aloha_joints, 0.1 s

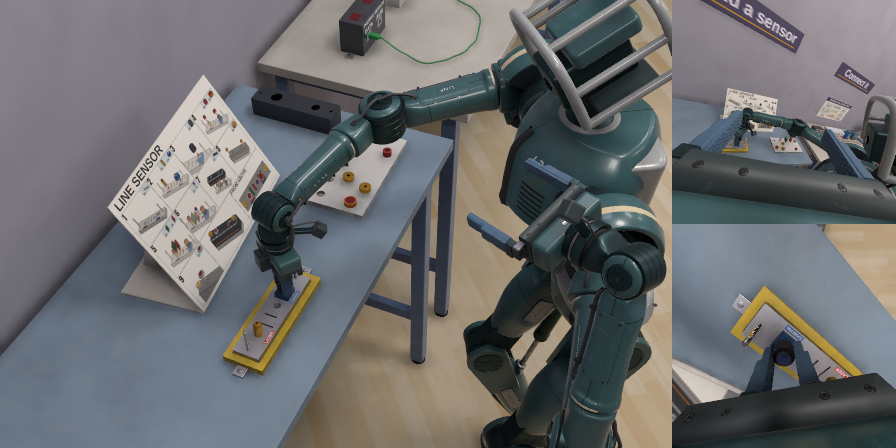R joints 83 0 -91 44 -95 84 -159, 583 -12 57, 0 -1 -100, -40 92 -1, 27. L joints 49 62 41 128 -57 86 31, 238 267 531, 59 -80 -7, -78 -59 20, 110. Torso joints 440. Base. Camera 493 1111 1388, -1 -69 -72, -100 8 -6
[0.860, 1.078, 0.713, 2.242, -0.989, 1.495, 0.537, 1.00, 1.449, -0.008, -1.595, 0.775, -1.651, 1.472, -2.767, 0.24, 0.440, 0.000, 0.000, 0.000]

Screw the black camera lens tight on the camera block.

[0.860, 1.079, 0.712, 2.242, -0.989, 1.495, 0.537, 1.00, 1.447, -0.006, -1.590, 0.780, -1.659, 1.474, -2.300, 0.00, 0.440, 0.000, 0.000, 0.000]
